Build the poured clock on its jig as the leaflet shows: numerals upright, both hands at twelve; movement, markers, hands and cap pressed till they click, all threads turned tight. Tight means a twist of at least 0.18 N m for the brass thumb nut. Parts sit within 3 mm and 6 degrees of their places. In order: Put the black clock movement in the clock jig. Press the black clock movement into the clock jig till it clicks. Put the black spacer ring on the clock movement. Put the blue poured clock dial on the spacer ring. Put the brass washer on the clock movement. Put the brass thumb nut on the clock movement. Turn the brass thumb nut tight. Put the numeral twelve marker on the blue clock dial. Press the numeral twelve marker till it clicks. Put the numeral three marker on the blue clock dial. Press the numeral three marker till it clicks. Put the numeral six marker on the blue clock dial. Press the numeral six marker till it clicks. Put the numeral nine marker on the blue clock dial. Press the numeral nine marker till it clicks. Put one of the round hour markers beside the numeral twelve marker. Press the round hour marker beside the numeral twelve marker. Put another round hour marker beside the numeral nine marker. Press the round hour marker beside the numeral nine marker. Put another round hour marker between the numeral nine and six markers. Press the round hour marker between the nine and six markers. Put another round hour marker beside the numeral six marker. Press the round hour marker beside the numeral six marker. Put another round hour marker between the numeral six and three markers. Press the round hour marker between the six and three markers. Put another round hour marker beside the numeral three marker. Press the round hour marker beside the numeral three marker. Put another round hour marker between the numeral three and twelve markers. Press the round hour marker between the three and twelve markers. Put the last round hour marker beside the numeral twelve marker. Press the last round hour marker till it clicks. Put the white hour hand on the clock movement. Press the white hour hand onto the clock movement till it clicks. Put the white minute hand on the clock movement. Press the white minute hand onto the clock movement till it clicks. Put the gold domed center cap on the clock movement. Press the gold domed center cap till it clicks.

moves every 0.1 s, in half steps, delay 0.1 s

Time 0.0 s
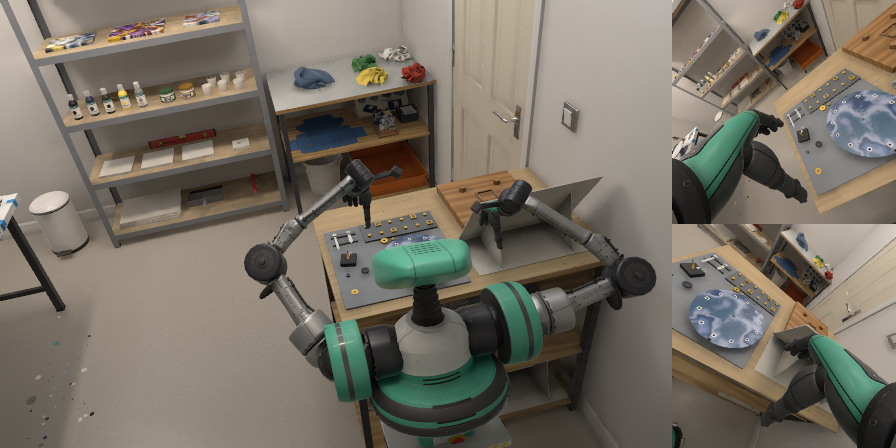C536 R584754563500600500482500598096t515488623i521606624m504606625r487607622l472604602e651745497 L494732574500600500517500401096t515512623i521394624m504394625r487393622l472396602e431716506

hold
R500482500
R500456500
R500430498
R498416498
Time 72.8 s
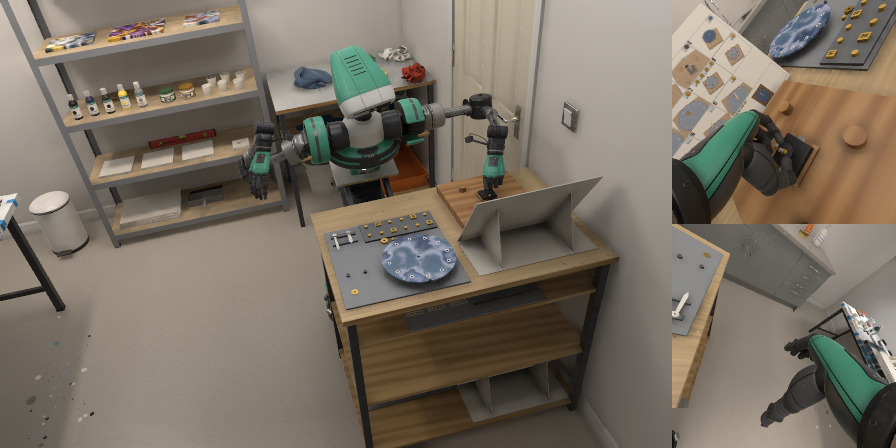C536 R405769682500600500476500403096t515488623i521606624m504606625r487607622l472604602e375784749 L610799684499600501532500595011t517472607i518436608m506455563r490457556l478458551e625761789

L500508500503500512500
L502510501505500513500
L502510501505500513500
L500508500503500512500
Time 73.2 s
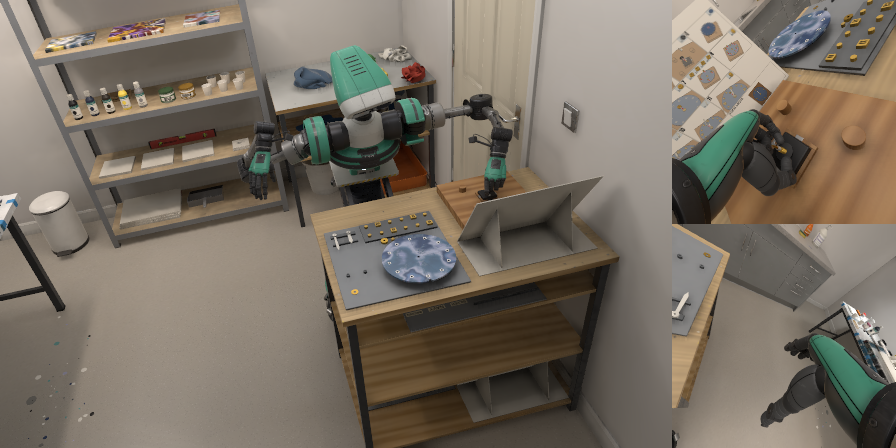C536 R405769682500600500476500403096t515488623i521606624m504606625r487607622l472604602e375784749 L610800684491600503532500595011t517472607i518436608m506455563r490457556l478458551e625761788

L500504500
hold
L500500500
hold
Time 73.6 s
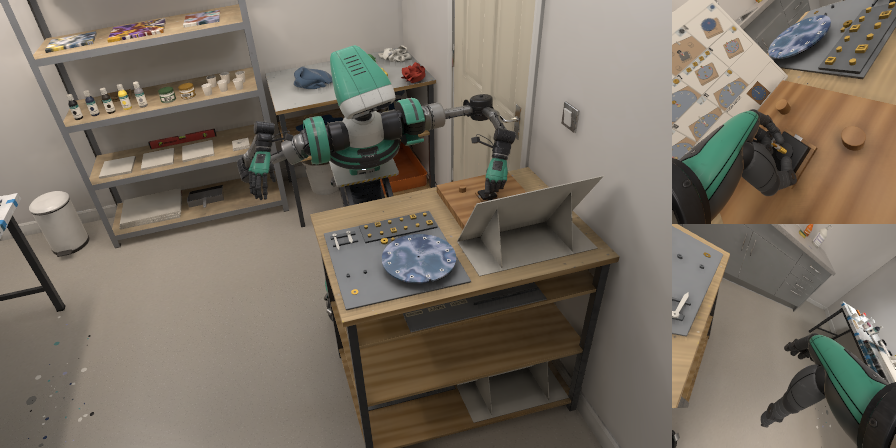C536 R405769682500600500476500403096t515488623i521606624m504606625r487607622l472604602e375784748 L610801684487599504532500595011t517472607i518436608m506455563r490457556l478458551e625761788

Rm500499500
Ri498500500m500485500r500492501l500499501
Ri496500500m500453485r500462496l502480507
Ri495500500m501446465r502438471l505448498
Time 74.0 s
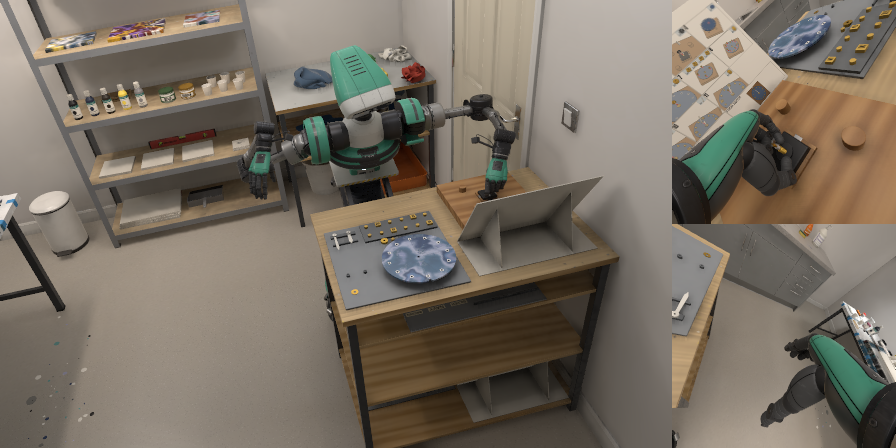C536 R405769682500600500476500403096t515488623i520606624m504595625r488600622l472603603e375784748 L610801684487599504532500595011t517472607i518436608m506455563r490457556l478458551e625761788

Rm502460454r502448450l507439471
Ri498500500m502484466r503476452l505461452
Rl502488465
Rl500500484
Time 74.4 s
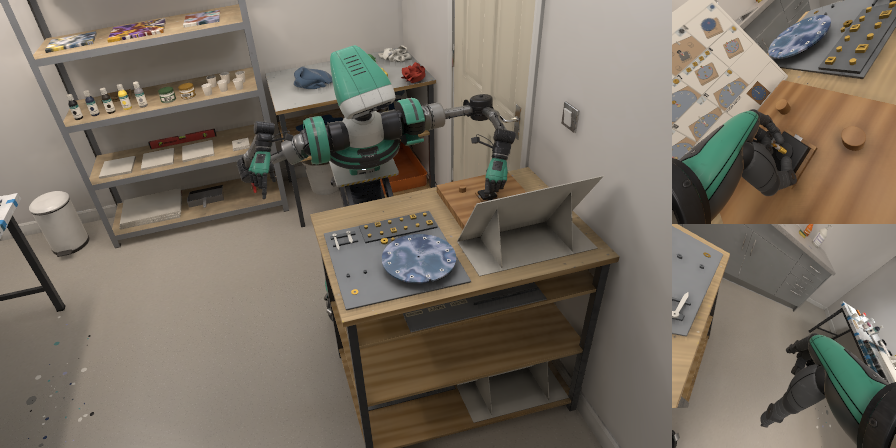C536 R405769682500600500476500403072t515488623i516605624m506544577r490540570l479538569e375784749 L610801684487599504532500595011t517472607i518436608m506455563r490457556l478458551e625761788

Rm500500498l500501495
Rm500500499
R503500497501498498500
R511500494500496496500
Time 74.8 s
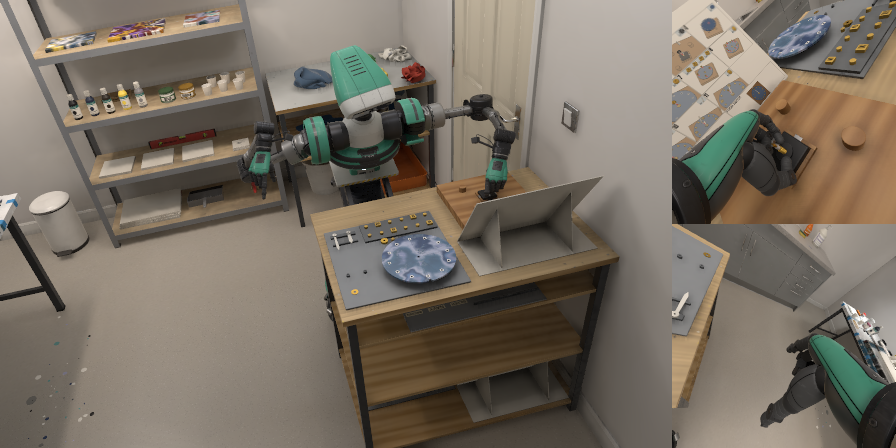C536 R405769682500600500476500403072t515488623i515606624m506544574r490540566l478539560e375784748 L610801684487599504532500595011t517472607i518436608m506455563r490457556l478458551e625761788

R520500489499494493500
R526502486498492490500
R534502483498490486500e503504488
R544502481498488481500e503504484
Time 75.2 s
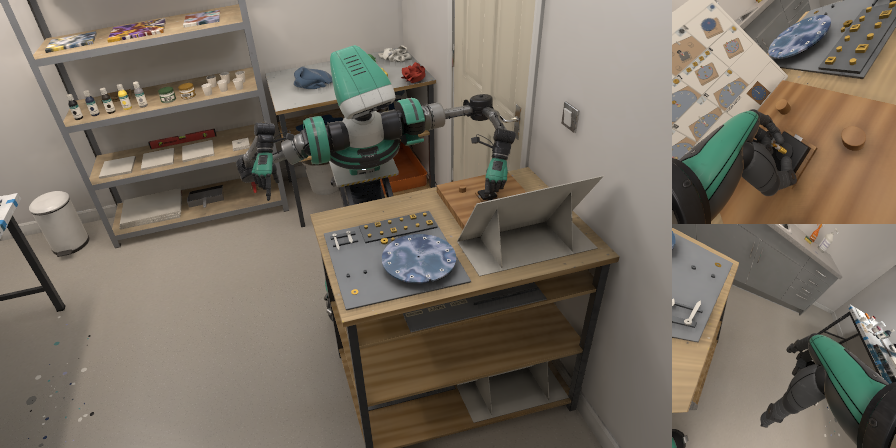C536 R410769680506600500481501402072t515488623i515606624m506544574r490540566l478539560e374783748 L610801684487599504532500595011t517472607i518436608m506455563r490457556l478458551e625761788

R554500478499486478500e501502483
R561502477500484476500e501500483
R569496479500482471500e504500482
R576496482500482467500e504502482
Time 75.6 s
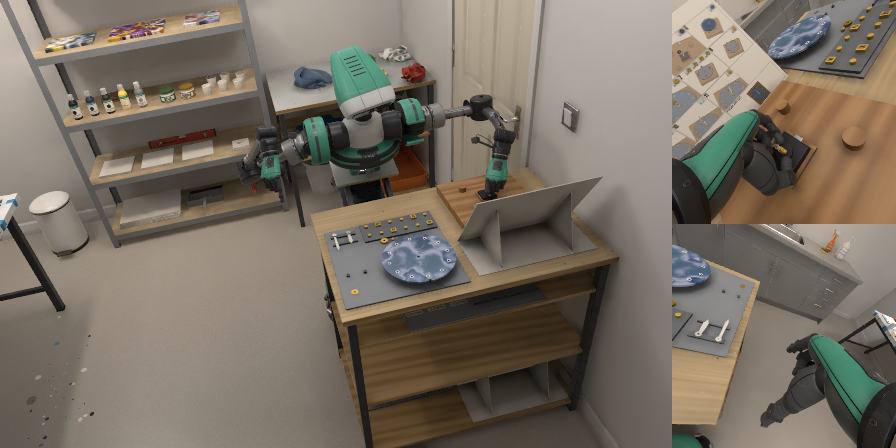C536 R422770675522598501492503400072t515488623i515606624m506544574r490540566l478539560e375783744 L610801684487599504532500595011t517472607i518436608m506455563r490457556l478458551e625761788

R583490483501482463500e506500478
R588490485506482459500e503500479
R593482490507482455500e506496477
R593480494514482451500e507498475
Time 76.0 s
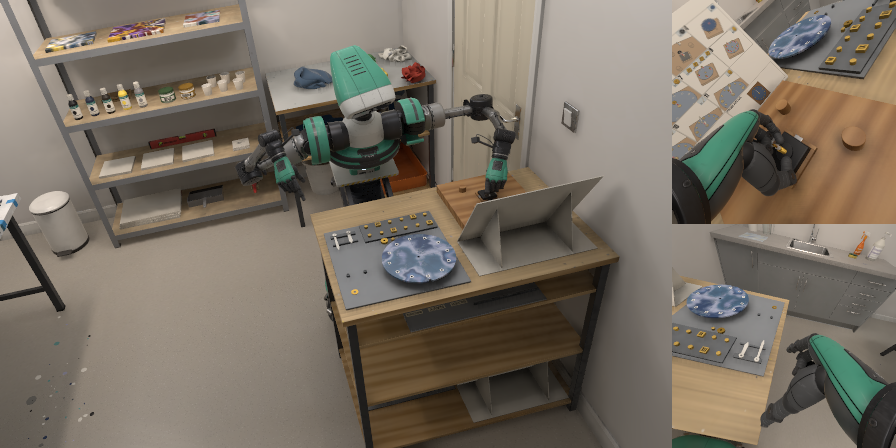C536 R441767672546588508507505400072t515488623i515606624m506544574r490540566l478539560e375782740 L610801684487599504532500595011t517472607i518436608m506455563r490457556l478458551e625761788

R594468497515484448500e507494475
R591466498520488446500e504494477
R587460498526492444500e507494475
R579454496530494443500e506494477
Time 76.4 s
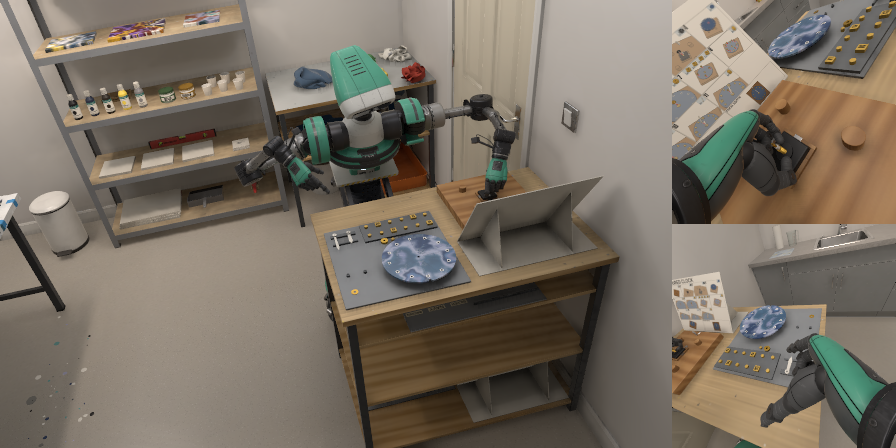C536 R461760672573564524521513403072t515488623i515606624m506544574r490540566l478539560e376780734 L610801684487599504532500595011t517472607i518436608m506455563r490457556l478458551e625761788

R572446491534496441500e506490478
R562446484538500441500e505490480 Lt500495497i501506498
R550444472545506441500e504488482
R538446460551510442500e503488484
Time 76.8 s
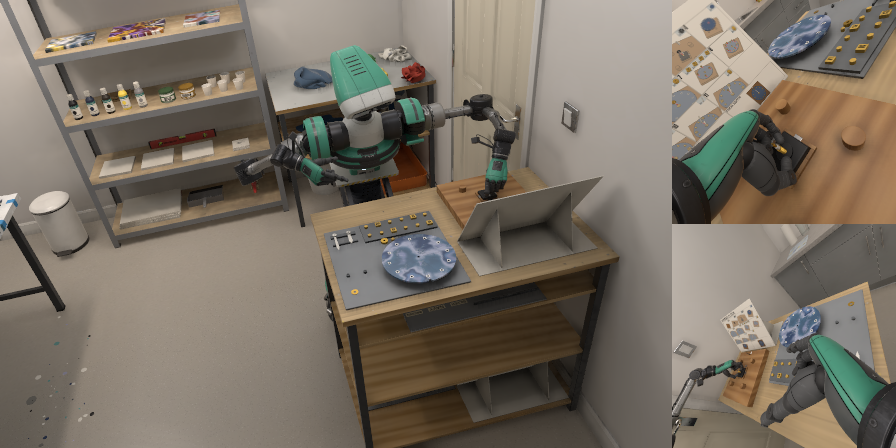C536 R476748670590522537531527409072t515488623i515606624m506544574r490540566l478539560e377777730 L610801684487599504532500595011t517472607i517436608m506455563r490457556l478458551e625761788

R525450445553516441500e505486485
R510458430557522443500e503482488
R493468415560526442500e502478492
R471472394569530437500e498482495
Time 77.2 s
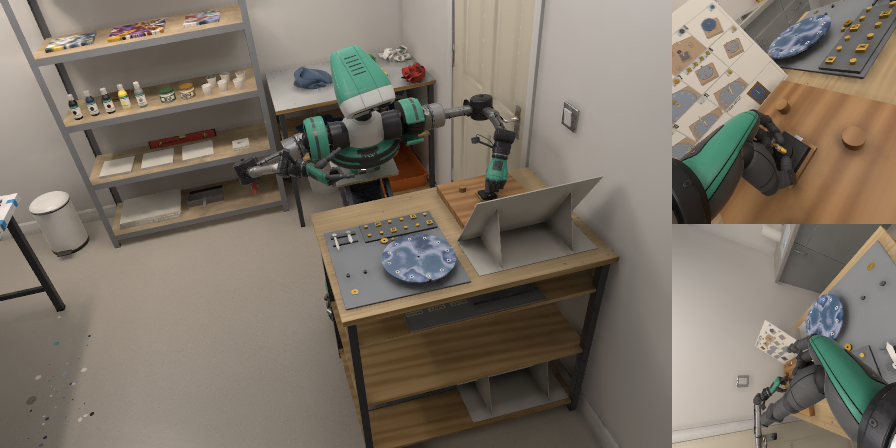C536 R480735654591465521537549421072t515488623i515606624m506544574r490540566l478539560e378773726 L610801684487599504532500595011t517472607i517436608m506455563r490457556l478458551e625761788

R440458358591534412500e510500478
R413450326611532383500e526522457
R402468315621522366500
R414506322621514362500
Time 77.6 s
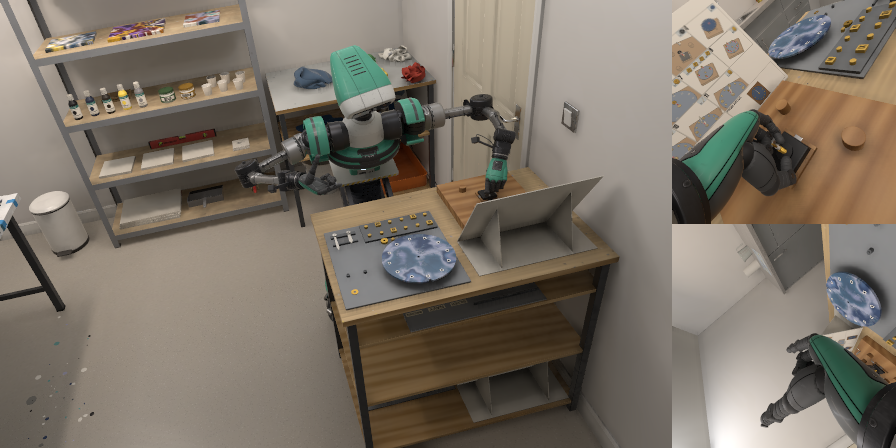C536 R465725624551420468561559448072t515488623i515606624m506544574r490540566l478539560e380774721 L610801684487599504532500595011t517472607i517436609m506455563r490457556l478458551e625761788

R440546338620508363500
R475576357616504366500e565512426
R518588379609502372500e578510421
R565588406597500384500e591506421
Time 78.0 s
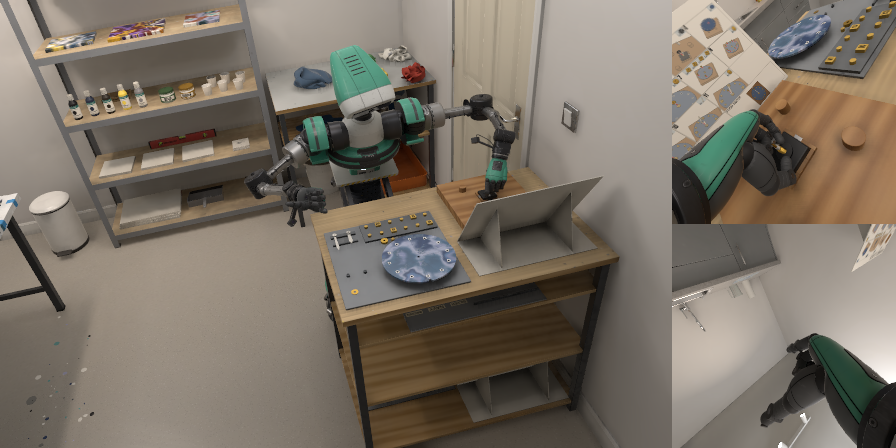C536 R453740586477472407597498477072t515488623i515606624m506544574r490540566l478539560e395779703 L610801684487599504532500595011t517472607i517435609m506455563r490457556l478458551e625761788

R602582437589500396500e599500427
R630574465586500408500e607492435
R651568492587498416500e607484444
R663560518586498427500e608476452
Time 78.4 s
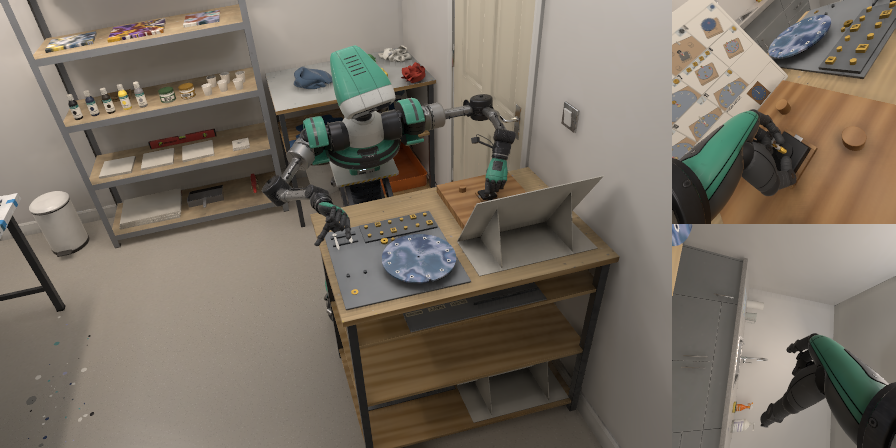C536 R477759577484547413580454461072t515488623i515606624m506544574r490540566l478539560e416778689 L610801684487599504532500595011t517472607i517435609m506455563r490457556l478458551e625761788

R671550541584498437500e607472463
R671538563581500447500e606466471
R664528579579500457500e601462482
R652520591577502467500e597462489
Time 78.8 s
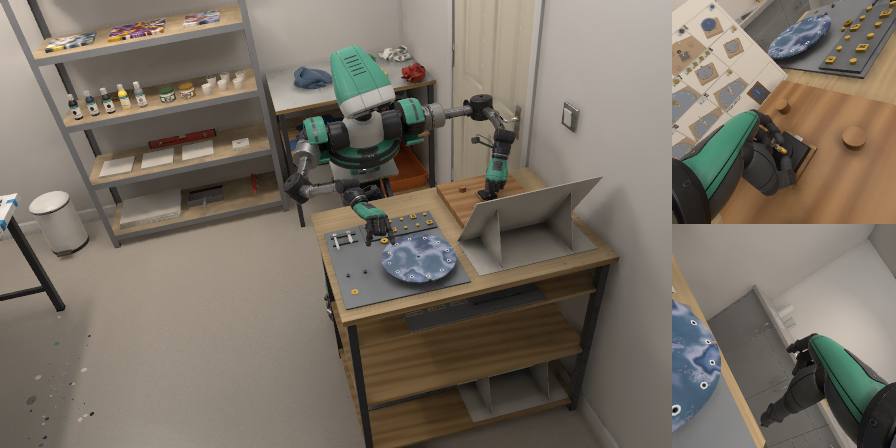C536 R514770589513588455561457433072t515488623i515606624m506544574r490540566l478539560e438771682 L610801684487599504532500595011t517472607i517435609m506455563r490457556l478458551e625761788

R637512600573504476500e591460498
R594508583565508483500e572460502
R521500532548512491500e539458502
R453498478533518495500e506464501
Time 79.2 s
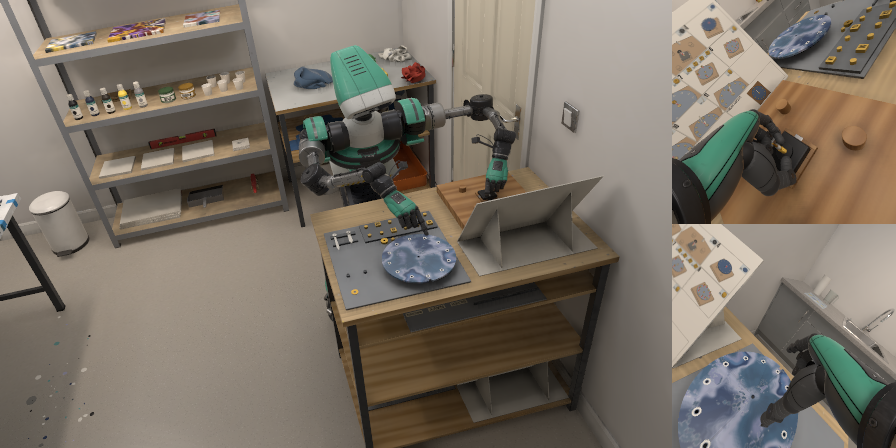C536 R533772606524597497552484416072t515488623i515606624m506544574r490540566l478539560e452763682 L610801684486599504532500595011t517472607i517435609m506455563r490457556l478458551e625761788

R416494453521520497500e487470499
R412494451515518496500e481476498
R420490459513516495500e482476501
R431492468511514494500e486478498
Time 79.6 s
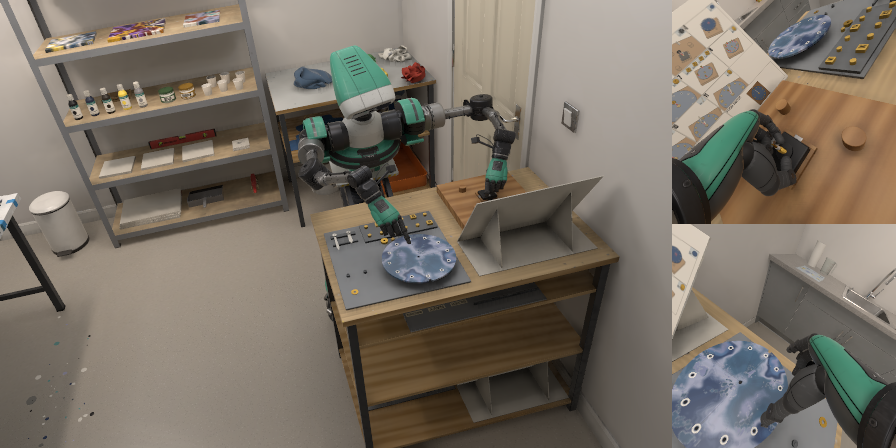C536 R519771598527596506542494409072t515488623i515606624m506544574r490540566l478539560e450758682 L610801684487599504532500595011t517472607i517435609m506455563r490457556l478458551e625761788

R439490474509512495500
R449494481508510497500
R460494486506508496500
R472496489503506497500
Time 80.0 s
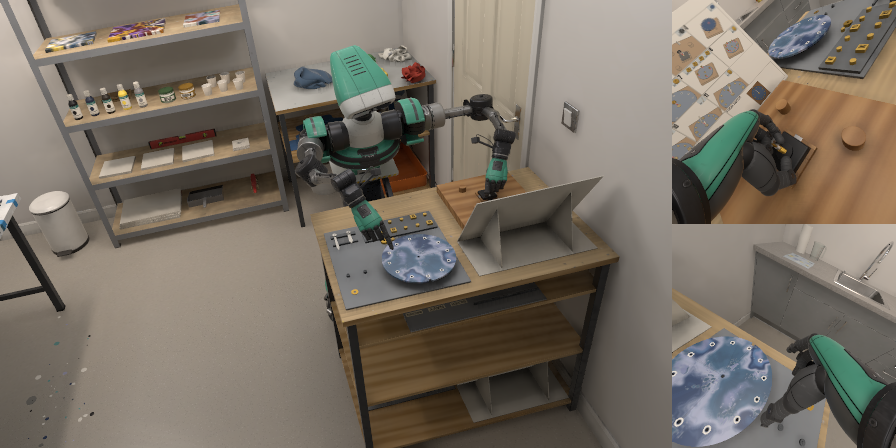C536 R507770593531595510534499406072t515488623i515606624m506544574r490540566l478539560e448755682 L610801684487599504532500595011t517472607i517435609m506455563r490457556l478458551e625761788

R481496493503504499500
hold
hold
R500498500
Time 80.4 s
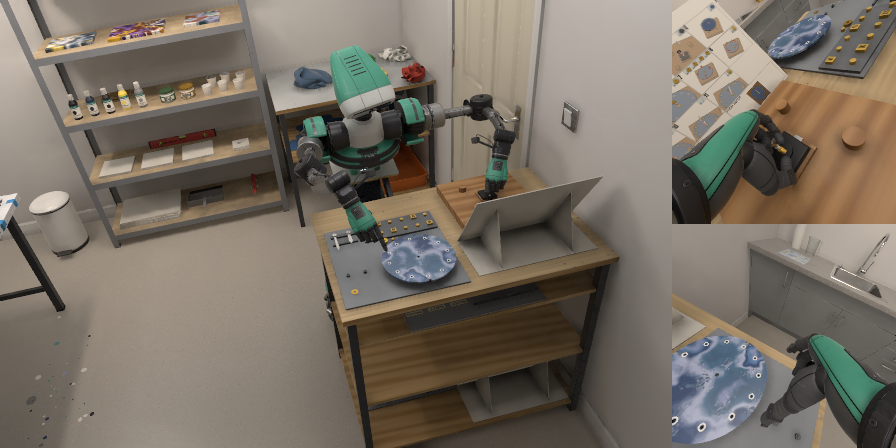C536 R503769592532594511532500405072t515488623i515606624m506544574r490540566l478539560e447754682 L610801684487599504532500595011t517472607i517435609m506455563r490457556l478458551e625761788

hold
hold
R499522502 Lt500498499i500504498
R499548502 L500494500501500498500t501500500i500501500
R498574499 L497470501498500490500t500501500i500499500
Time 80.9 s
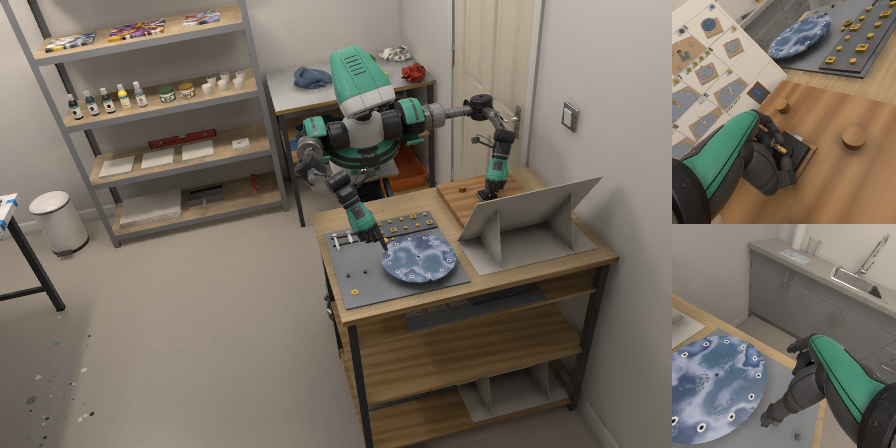C536 R504770592532594511532500405072t515488623i515606624m506544574r490540566l478539560e446755682 L610801684487599504532500595011t517472607i517435609m506455563r490457556l478458551e625761788

R498582499e472548498 L494440499494500484500t500502500i500498500
R499582502 L483426494493500481500t499503500i500497500
R499574502 L463428485496500485500t499508501i499492499m500501505r500502503l501502504
R502560501 L436454471498500490500t499506499i499492499m500502507r500501503l500501503
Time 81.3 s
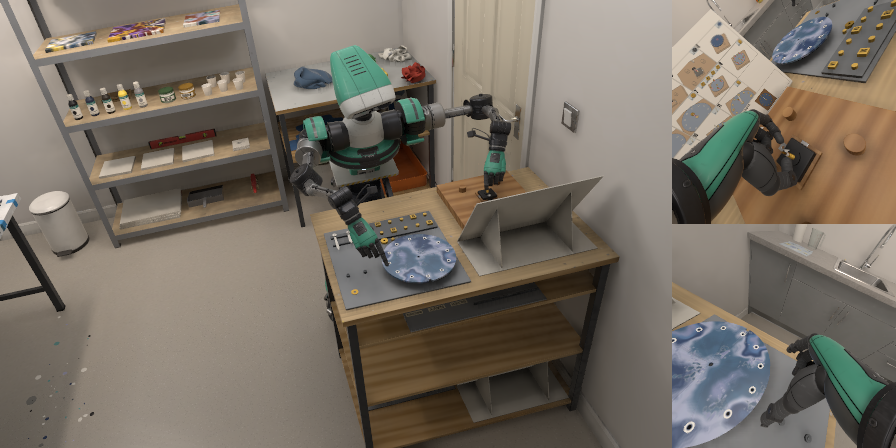C536 R503786592532594511532500405072t515488623i515606624m506544574r490540566l478539560e441765681 L609791683496600501532501595014t517474607i517434609m506455563r490457556l478458551e625760787

R500542500 L414482456t500504499m500501507r500502506l501502506
R500522500 L402498451m500500506r500500504l500501503
R500508500 L400500450r500500504l500500503
L400498450r500500502l500500502e494500416
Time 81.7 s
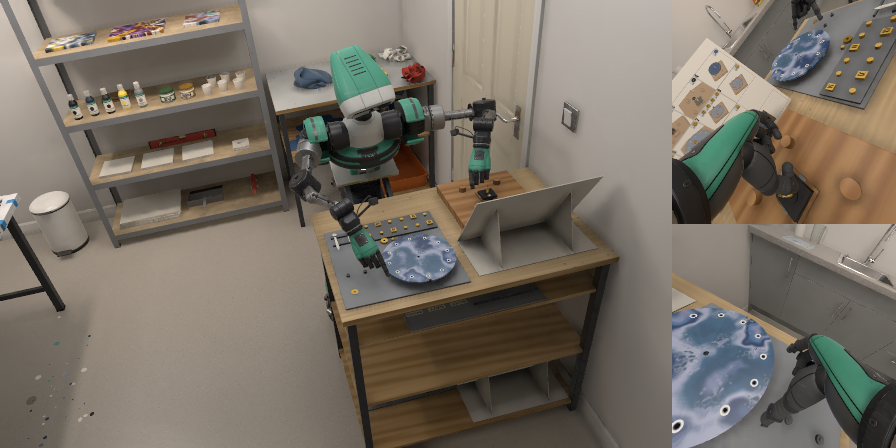C536 R503796592532594511532500405072t515488623i515606624m506544574r490540566l478539560e439770682 L593785676500600500532500595023t516480606i516426608m506457571r490459562l478461556e626761775

L400498450m500500501r500500502e487494413
L402498451l501500502
L402500449r500501501
L410502441r500501501
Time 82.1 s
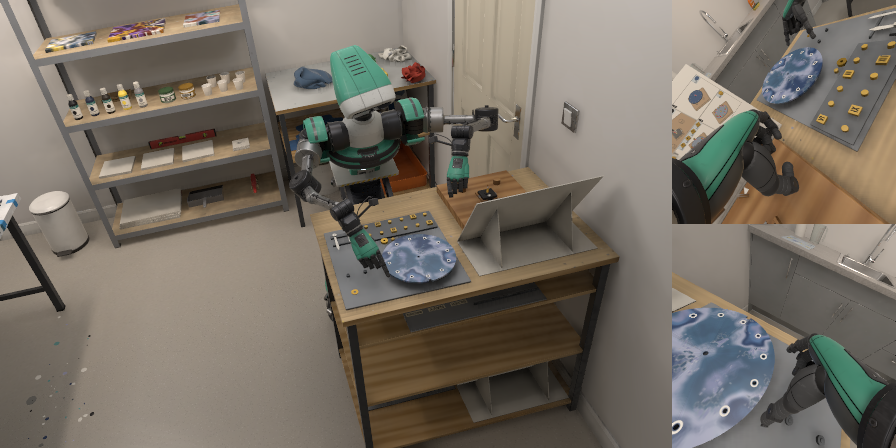C536 R503796592532594511532500405072t515488623i515606624m506544574r490540566l478539560e440770682 L569785664500600500532500595024t516480606i516426608m506457574r490459565l479461559e622761752

L421500433500498500500t500503501i500497500r500501501
L450500442498486504500t499509507i499492507e468492435
L475498458497472507500t499512513i499487515
L495498467496464509500t499514515i499484515
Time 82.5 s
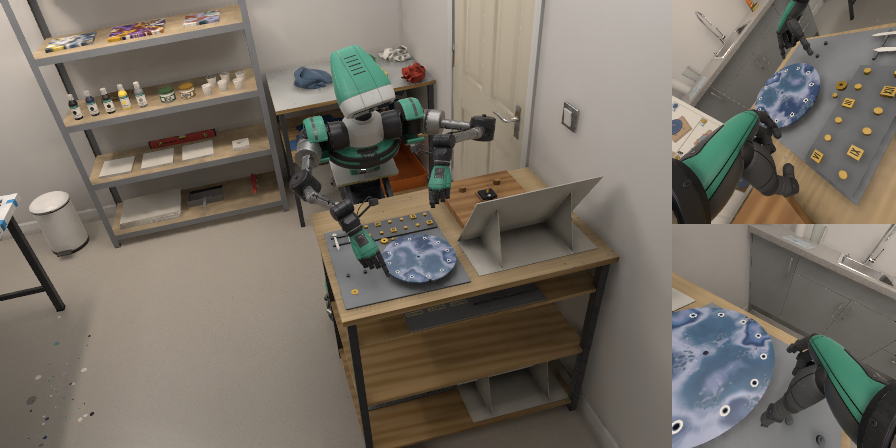C536 R503796592532594511532500405072t515488623i515606624m506544574r490540566l478539560e439770682 L555785653499600501528499596029t516484609i516422610m506457574r490460566l479460559e616760739

L501498470495462511500t500517511i500484509
L504500467495462511500t502517504i500486502
L505500465498464510500t501512500i500490499
L509500462498464510500t499507498
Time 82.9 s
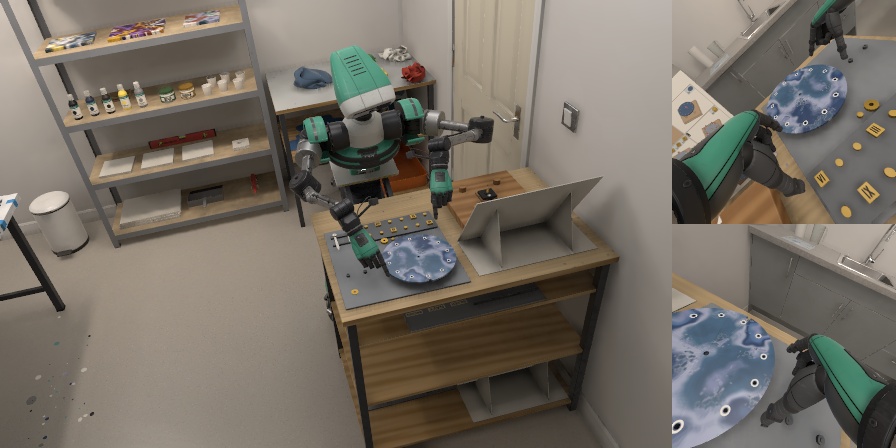C536 R504796592532594511532500405072t515488623i515606624m506544574r490540566l478539560e439771682 L555785646491600497502503600062t516505625i515399625m506457574r490460566l479460559e613760735

L512500464498464510500
L514500465498462510500
L511500466498462510500
L510504469496464509500e484494482
